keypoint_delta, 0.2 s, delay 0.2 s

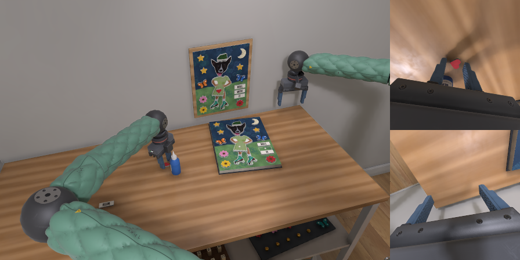R 408 752 1109, 0 100 0, -100 0 -9, 99. L -175 816 809, 5 100 -3, 53 0 85, 36. Base. Camera 835, -4 63 78, 100 7 0

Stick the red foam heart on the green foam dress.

R500500500500500500500500500 L500504500489501483510501517 B500500500
